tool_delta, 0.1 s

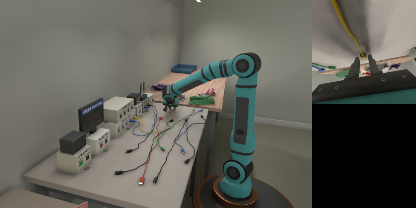R 146 580 1685, 21 71 68, -96 0 29, 25. Camera 602, 1 31 95, 100 -4 0

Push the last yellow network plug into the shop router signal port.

R503499505500500500500
